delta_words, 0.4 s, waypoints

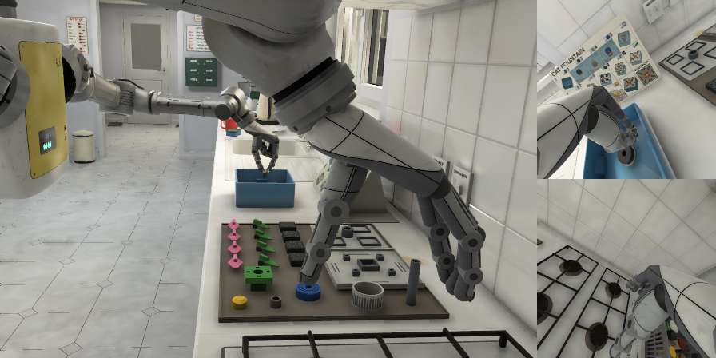R 102 177 377, 0 100 0, 100 0 -5, 104, tips 9 -10 133, 25 112 135, 6 113 135, -11 113 131. L 1 347 1478, 0 100 -1, -99 0 -16, 3, tips 16 -37 134, 17 -64 136, 7 -49 67, -11 -47 60. Base. Camera 479, 1 25 97, 100 -3 0

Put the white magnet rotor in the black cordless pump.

R right 0m500500500 L left 3 down 50 away 73 ccw 1 close 3t500490497i502510497m500500500r500500500 B500500500
